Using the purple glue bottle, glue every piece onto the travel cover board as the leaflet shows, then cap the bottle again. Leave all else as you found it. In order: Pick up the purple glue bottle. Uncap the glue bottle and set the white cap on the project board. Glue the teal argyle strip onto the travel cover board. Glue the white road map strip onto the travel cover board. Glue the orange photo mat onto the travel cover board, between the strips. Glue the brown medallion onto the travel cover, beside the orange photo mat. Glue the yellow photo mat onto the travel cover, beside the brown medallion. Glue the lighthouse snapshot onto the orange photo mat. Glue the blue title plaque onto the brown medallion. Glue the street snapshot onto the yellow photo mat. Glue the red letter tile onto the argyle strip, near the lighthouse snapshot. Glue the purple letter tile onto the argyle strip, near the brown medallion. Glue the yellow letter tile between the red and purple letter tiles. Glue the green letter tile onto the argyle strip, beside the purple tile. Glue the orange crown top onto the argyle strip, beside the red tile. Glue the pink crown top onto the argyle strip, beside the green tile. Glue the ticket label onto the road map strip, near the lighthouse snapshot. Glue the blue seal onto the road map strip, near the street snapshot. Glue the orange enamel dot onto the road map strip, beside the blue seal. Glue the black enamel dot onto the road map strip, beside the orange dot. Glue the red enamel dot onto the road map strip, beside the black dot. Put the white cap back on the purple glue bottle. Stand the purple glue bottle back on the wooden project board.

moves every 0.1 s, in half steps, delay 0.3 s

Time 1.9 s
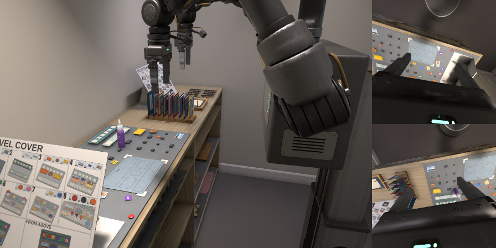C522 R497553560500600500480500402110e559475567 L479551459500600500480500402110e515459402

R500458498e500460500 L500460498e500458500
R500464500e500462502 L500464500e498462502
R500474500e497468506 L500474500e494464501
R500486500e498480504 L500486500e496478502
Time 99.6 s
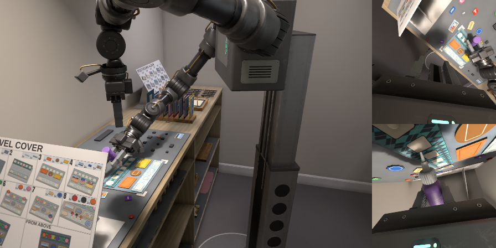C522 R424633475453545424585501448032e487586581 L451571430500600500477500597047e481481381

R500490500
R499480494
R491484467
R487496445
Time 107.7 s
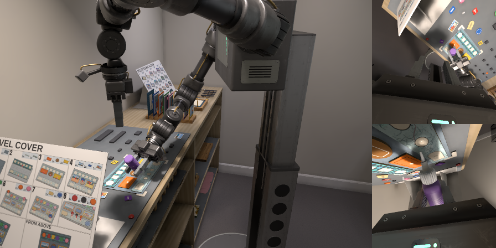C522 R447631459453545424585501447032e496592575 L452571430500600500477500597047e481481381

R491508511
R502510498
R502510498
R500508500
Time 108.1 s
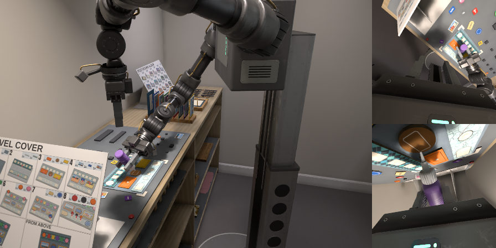C522 R438632467453545424585500448032e493590579 L451571430500600500477500597047e481481381

R500502502
R500488500
R504480498
R527484494
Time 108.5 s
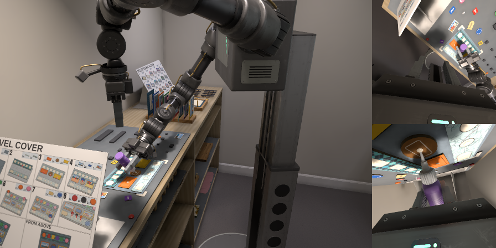C522 R438634467453545424585500448032e494590578 L451571430500600500477500597047e481481381

R551494490e520510506
R563500487e526514504
R559502489
R539506493
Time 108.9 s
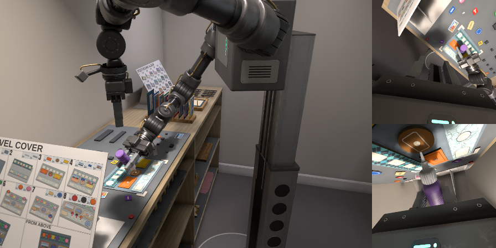C522 R442631466453545424585500448032e495591579 L451571430500600500477500597047e481481381

R514508497
R500510500
R500512500
hold
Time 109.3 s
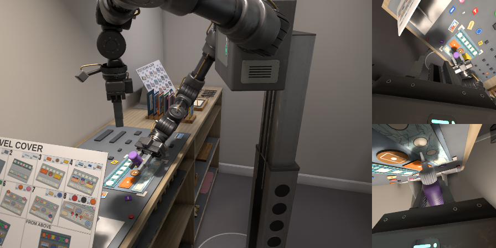C522 R452632464453545424585501448032e500594579 L452571430500600500477500597047e481481381

R500500500
R500488502
R501480506
R507486531
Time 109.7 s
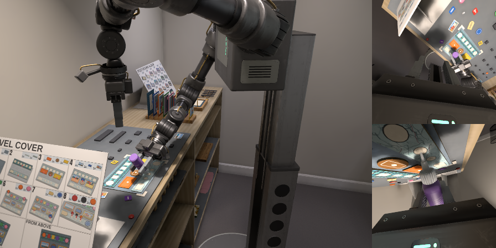C522 R452634464453545424585500448032e500594579 L451571430500600500477500597047e481481381

R514496551
R510506541
R505510516
R502512502
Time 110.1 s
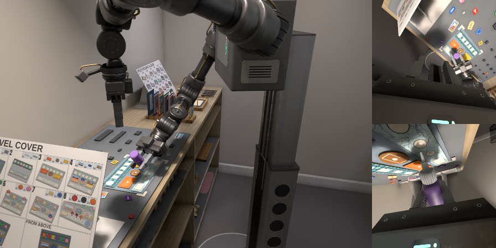C522 R453631468453545424585501448032e501593585 L451571430500600500477500597047e481481381

R500512498
hold
R500500500
R500488502
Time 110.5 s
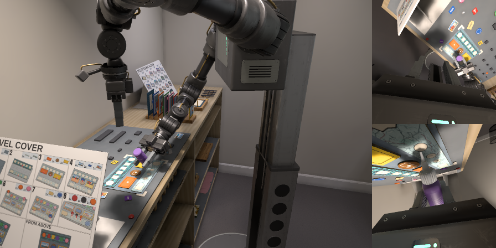C522 R454633472453545424585500448032e502594587 L451571430500600500477500597047e481481381

R500480502
R500484500
hold
hold
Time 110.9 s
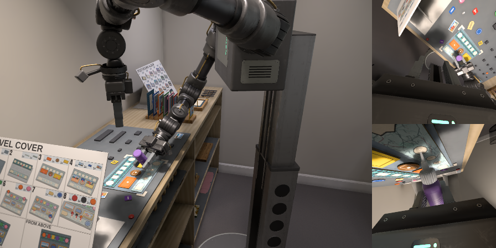C522 R454632472453545424585500448032e502594587 L451571430500600500477500597047e481481381

hold
R480500522
R458500547e475478536
R447500558
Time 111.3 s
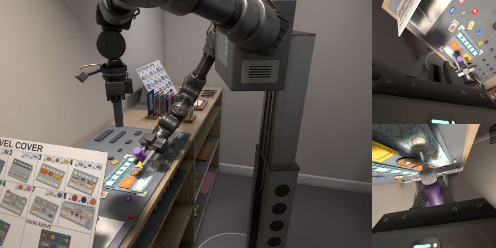C522 R454631472453545424585500448032e502593587 L451571430500600500477500597047e481481381

R449502554
R469506531
R491508511
R502510500
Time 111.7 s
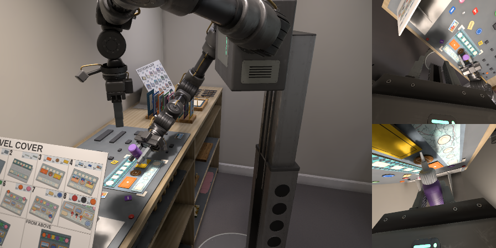C522 R445631481453545424585500448032e497589595 L451571430500600500477500597047e481481381

R502512498
R500508500
R500500502
R500490502
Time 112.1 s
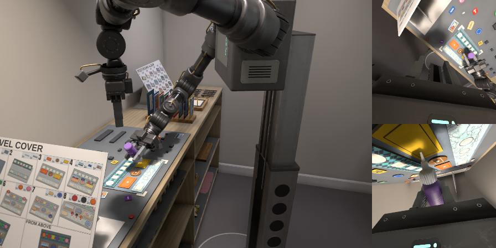C522 R443633484453545424585500448032e497589595 L451571430500600500477500597047e481481381

R504480500
R528484500
R554494503
R568500504
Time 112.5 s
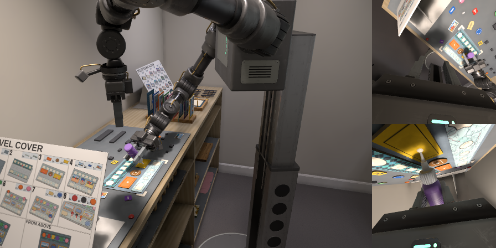C522 R443633484453545424585500448032e497588596 L451571430500600500477500597047e481481381

R564500504
R542506504
R514510501e506502501
R500512498
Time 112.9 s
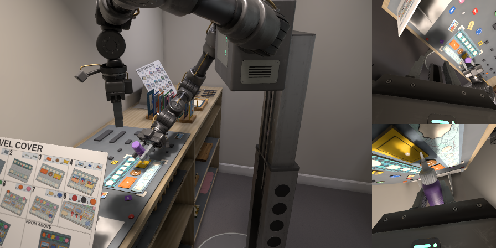C522 R456631484453545424585500448032e505591599 L452571430500600500477500597047e481481381

R498512498
hold
hold
R502488502
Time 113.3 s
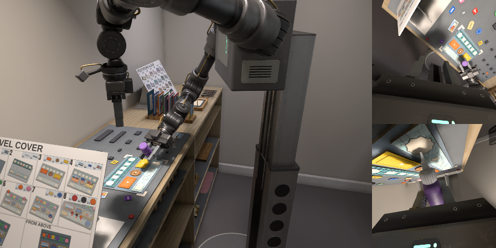C522 R457633484453545424585500448032e506592599 L451571430500600500477500597047e481481381

R502476504
R506468519
R513464533
R518462544
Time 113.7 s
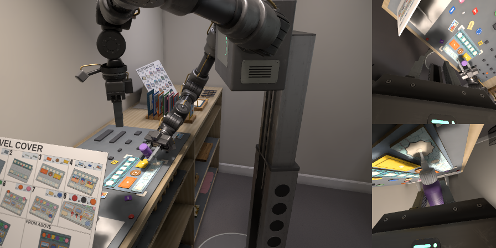C522 R458632485453545424585501448032e506591599 L452571430500600500477500597047e481481381

R518464542
R510476525
hold
hold
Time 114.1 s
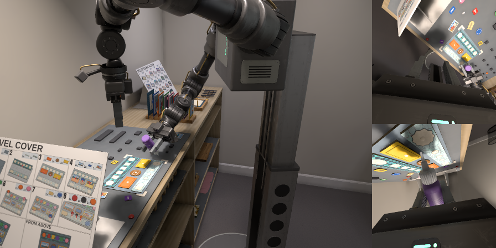C522 R460625492453545424585500448032e507588609 L451571430500600500477500597047e481481381

hold
hold
hold
R490472521510492521500
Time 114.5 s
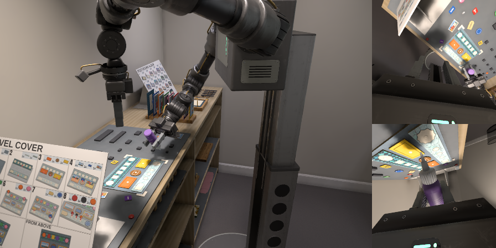C522 R461623494453545424585500448032e507588610 L451571430500600500477500597047e481481381

R476446542522482544500
R463436559533476563500e475450558
R458436571540472574500
R455436574543472578500
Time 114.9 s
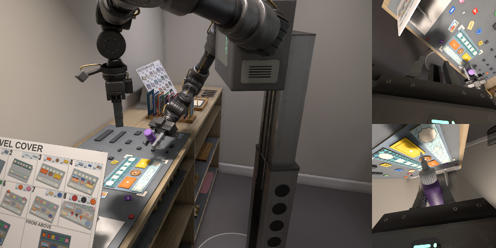C522 R460619497451544425587512451032e506584614 L452571430500600500477500597047e481481381

R455434574545472580500
R455436574547474578500
R455436576549476579500
R455436574552478577500
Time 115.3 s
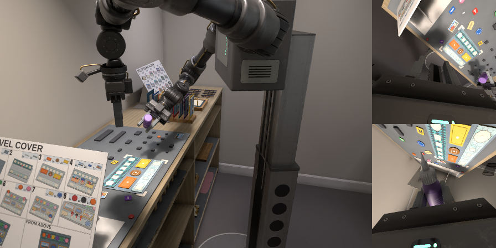C522 R449604513443537427567573485032e503572627 L451571430500600500477500597047e481481381

R453434574554480577500
R453436574554482575500
R455436574556482575500
R455436576560484575500e512438541
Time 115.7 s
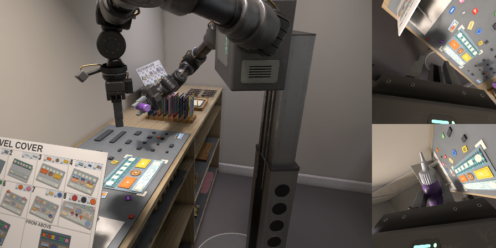C522 R441592528437532429523595522032e504559639 L451571430500600500477500597047e481481381

R455436574560488573500e513440537
R455434576562490574500
R455436576562490572500
R455436576564492570500
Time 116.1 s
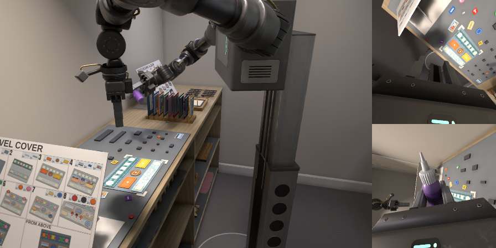C522 R430576546429523433464569563032e507547648 L451571430500600500477500597047e481481381

R458440571561494565500
R474460544539498542500
R491486515515500515500
hold
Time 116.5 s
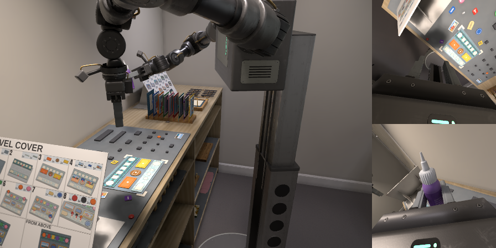C522 R422564560424516437440516578032e511536654 L451571430500600500477500597047e481481381

R500500498
hold
hold
B500500497
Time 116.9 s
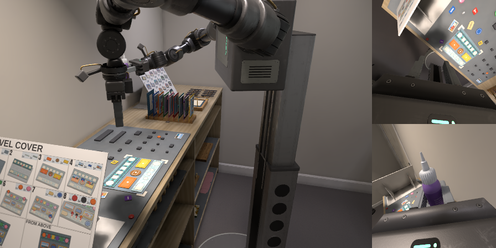C522 R420561564422514439438499578032e512535654 L451571430500600500477500597047e481481381

B500500489
B500500476
R502500504 L500500502 B500500463
L499498506 B500500452
